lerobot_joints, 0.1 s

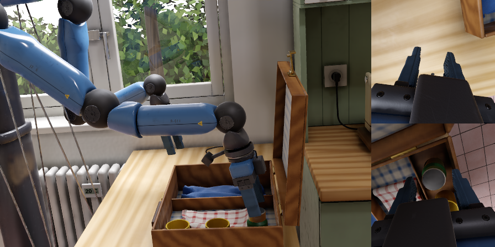R joints -3 44 47 0 -79 0, 725 -177 135, 22 2 -98, 5 -100 0, 62. L joints 0 -15 127 0 -100 -15, 378 215 126, 22 0 -98, -27 -96 -6, 41. Torso joints 772. Base. Camera 943 -1198 659, -33 90 -28, 94 32 -10
{"right_j1.pos": -3.4, "right_j2.pos": 44.2, "right_j3.pos": 47.2, "right_j4.pos": 0.2, "right_j5.pos": -78.8, "right_j6.pos": 0.3, "right_grip.pos": 66, "left_j1.pos": -0.4, "left_j2.pos": -14.9, "left_j3.pos": 127.4, "left_j4.pos": -0.3, "left_j5.pos": -100.1, "left_j6.pos": -15.5, "left_grip.pos": 44, "t1.pos": 772.4, "forward.pos": 0.0, "left.pos": 0.0, "turn_left.pos": 0.0}

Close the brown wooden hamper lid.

{"right_j1.pos": -3.3, "right_j2.pos": 43.4, "right_j3.pos": 50.1, "right_j4.pos": 0.4, "right_j5.pos": -80.3, "right_j6.pos": -0.3, "right_grip.pos": 66, "left_j1.pos": -0.1, "left_j2.pos": -11.6, "left_j3.pos": 129.2, "left_j4.pos": -0.7, "left_j5.pos": -100.0, "left_j6.pos": -22.8, "left_grip.pos": 44, "t1.pos": 772.4, "forward.pos": 0.0, "left.pos": 0.0, "turn_left.pos": 0.0}
